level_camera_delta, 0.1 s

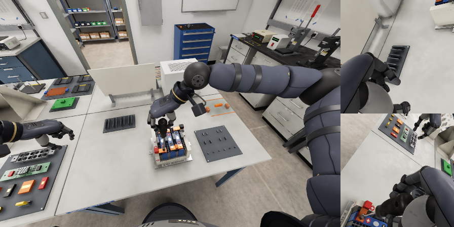R -28 370 269, 0 100 0, -99 1 -12, 26, tips 14 25 124, 24 65 125, 6 67 126, -10 40 59, -21 41 53. L -418 430 239, 0 100 0, -53 0 -85, 19, tips 15 -23 125, 16 -70 125, 6 -43 74, -10 -40 66, -21 -39 59. Base. Camera 674, 0 74 67, 100 0 0

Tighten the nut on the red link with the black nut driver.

R499500500500539500485t503520494i498491497m500489496r500501499l500501499 L499501501500500500499t500500500i500500500m500499500r500500500l500500500 B500500500
